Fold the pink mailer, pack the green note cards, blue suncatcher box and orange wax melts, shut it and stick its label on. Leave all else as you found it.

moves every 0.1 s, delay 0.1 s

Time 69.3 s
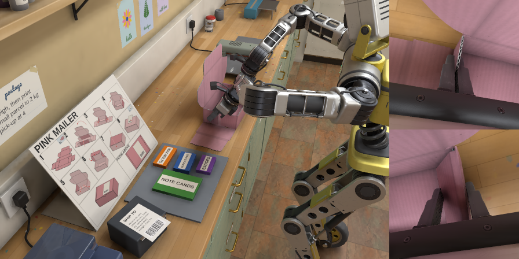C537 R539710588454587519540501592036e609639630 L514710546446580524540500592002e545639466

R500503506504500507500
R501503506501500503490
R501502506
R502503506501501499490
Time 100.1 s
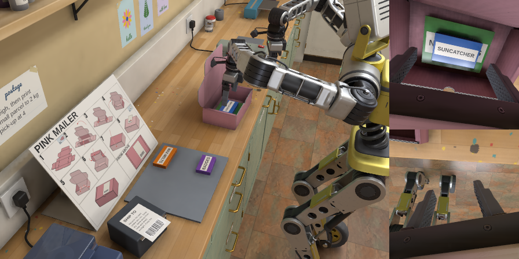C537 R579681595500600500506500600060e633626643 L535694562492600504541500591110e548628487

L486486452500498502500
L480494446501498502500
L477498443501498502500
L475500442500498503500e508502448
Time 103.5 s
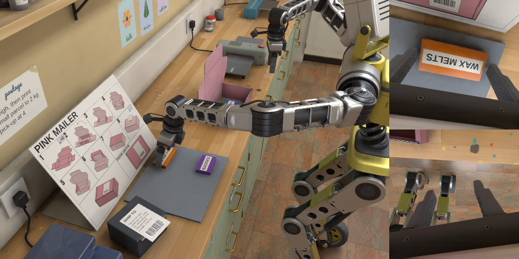C537 R579681595500600500506500600060e633625643 L474712493477597509535500594110e547645452

hold
hold
L500500500500500500482
hold
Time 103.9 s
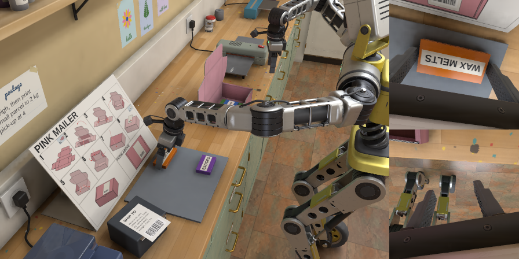C537 R579681595500600500506500600060e633625643 L474713493477597509535500594110e547645452

hold
L500500500
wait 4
L500488500
L500475500
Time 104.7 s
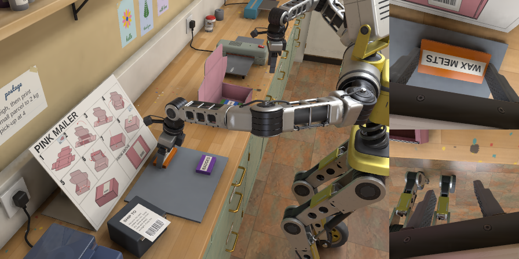C537 R579681595500600500506500600060e633625643 L474713493477597509535500594099e547645452

L500463500
L502457501
L511455505500501499500
L524459509
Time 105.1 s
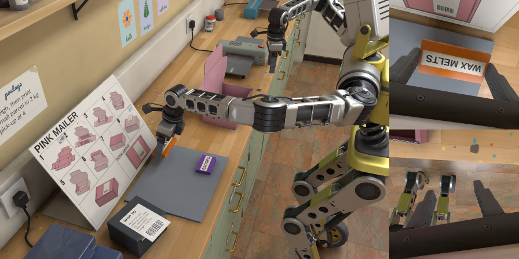C537 R579681595500600500506500600060e633625643 L474699493477597509535500594099e548640451

L538472515500502500500
L550485519500502500500e514486478
L555495523500502500500
L556499526500502499500
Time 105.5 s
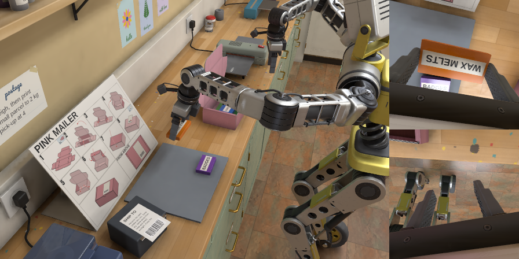C537 R579681595500600500506500600060e633626643 L492686500477597509538500593099e555632441

L553501531500502499500
L549502538
L543502545500501499500e492489521
L537503550e488487533
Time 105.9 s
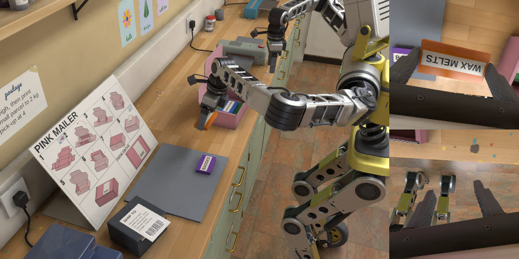C537 R579681594500600500506500600060e633626643 L512686511477597509540500592099e555630441

L533503553e487488541
L530503555e488490546
L529503555e491491549
L529502555
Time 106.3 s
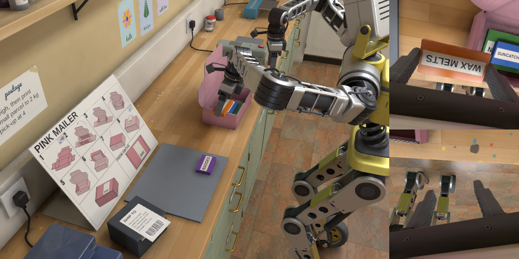C537 R579681595500600500506500600060e633625643 L527687534478597509540501592099e550625458

L529502554
L527502550
L517502532
hold
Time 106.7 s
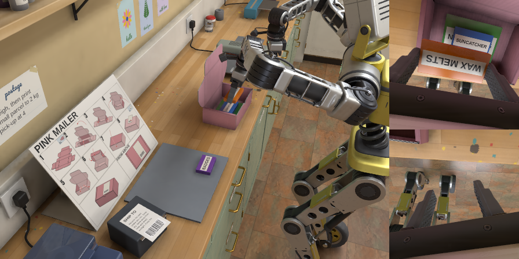C537 R579681595500600500506500600060e633625643 L539688557478597509540500592099e549623480

hold
L499499499
L499501502
L492507509
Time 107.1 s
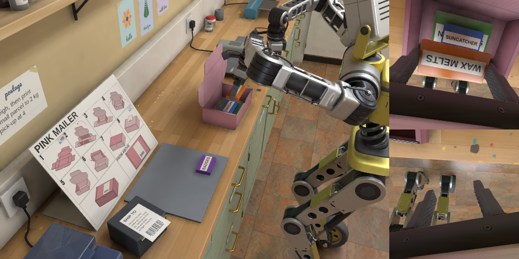C537 R579681594500600500506500600060e633625643 L540689559478597510540500591099e549623483

L486514516
L487520515
L491525510
L496526504e498510508
